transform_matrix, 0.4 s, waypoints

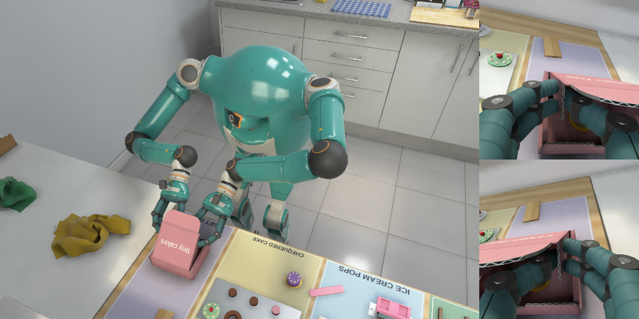R 580 -79 83, 89 14 -43, 8 -98 -16, 0, tips 0 -5 145, 12 11 146, -12 10 146. L 576 34 86, 89 -13 -43, -6 -98 17, 0, tips 0 9 145, 12 -7 146, -12 -6 146. Base. Camera 1040 400 931, -66 -32 -68, -40 91 -4
right matrix: 0.449 0.078 0.890 0.580 -0.111 -0.984 0.142 -0.079 0.887 -0.162 -0.433 0.083; gripper: 0.000; thumb: 0.000 -0.005 0.145; index: 0.012 0.011 0.146; middle: -0.012 0.010 0.146
left matrix: 0.446 -0.057 0.893 0.576 0.131 -0.983 -0.128 0.034 0.885 0.174 -0.431 0.086; gripper: 0.000; thumb: 0.000 0.009 0.145; index: 0.012 -0.007 0.146; middle: -0.012 -0.006 0.146
base: 0.000 0.000 0.000

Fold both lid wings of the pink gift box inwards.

right matrix: 0.441 0.085 0.893 0.579 -0.107 -0.983 0.146 -0.078 0.891 -0.160 -0.425 0.083; thumb: 0.000 0.002 0.142; index: 0.012 0.004 0.144; middle: -0.012 0.004 0.144
left matrix: 0.446 -0.052 0.894 0.578 0.127 -0.985 -0.121 0.036 0.886 0.167 -0.432 0.085; thumb: 0.000 0.001 0.142; index: 0.012 -0.003 0.144; middle: -0.012 0.001 0.143
